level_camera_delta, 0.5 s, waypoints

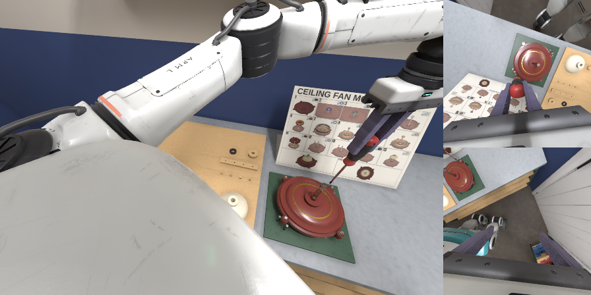R 401 98 -236, 0 100 0, 65 0 -76, 128. L 344 288 281, 0 100 0, -98 0 -18, 31. Base. Head 49 46. Camera 527, 0 72 70, 100 0 0

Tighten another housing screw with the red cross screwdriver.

R500499500 L513504496500408500469 B499500500 E499500
